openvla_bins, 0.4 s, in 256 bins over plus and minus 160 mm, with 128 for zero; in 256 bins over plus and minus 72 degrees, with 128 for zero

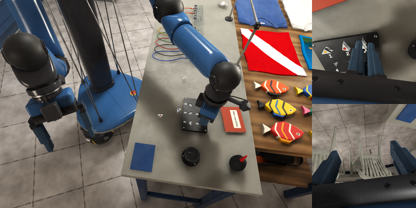R -219 87 493, 20 87 46, 92 -32 20, 94. L 168 56 669, -3 56 83, -46 73 -50, 9. Camera 623, 3 -56 -83

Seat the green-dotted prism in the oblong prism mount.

128 128 128 128 128 128 255 128 134 135 128 129 129 1
